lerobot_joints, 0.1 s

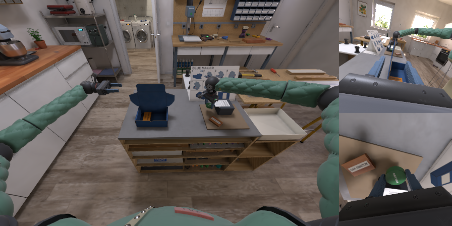R joints 84 51 -100 100 -108 81 -66, 806 -333 843, 10 -18 -98, 88 47 0, 53. L joints 48 56 -50 85 157 -72 91, 813 323 1007, -4 -100 0, -100 4 0, 56. Torso joints 667. Base. Camera 145 -1 1429, 70 -2 -71, -3 -100 0
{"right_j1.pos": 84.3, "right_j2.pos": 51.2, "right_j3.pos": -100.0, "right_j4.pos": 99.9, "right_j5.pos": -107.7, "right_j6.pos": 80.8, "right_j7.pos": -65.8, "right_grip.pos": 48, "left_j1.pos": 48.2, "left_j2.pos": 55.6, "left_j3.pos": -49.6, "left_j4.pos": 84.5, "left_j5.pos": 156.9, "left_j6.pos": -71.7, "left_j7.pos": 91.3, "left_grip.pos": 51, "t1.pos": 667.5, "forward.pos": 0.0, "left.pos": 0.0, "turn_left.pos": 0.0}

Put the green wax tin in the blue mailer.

{"right_j1.pos": 87.2, "right_j2.pos": 51.5, "right_j3.pos": -100.0, "right_j4.pos": 102.1, "right_j5.pos": -106.0, "right_j6.pos": 82.7, "right_j7.pos": -66.7, "right_grip.pos": 41, "left_j1.pos": 48.1, "left_j2.pos": 55.7, "left_j3.pos": -49.6, "left_j4.pos": 84.6, "left_j5.pos": 157.0, "left_j6.pos": -71.7, "left_j7.pos": 91.3, "left_grip.pos": 51, "t1.pos": 668.0, "forward.pos": 0.0, "left.pos": 0.1, "turn_left.pos": 0.0}
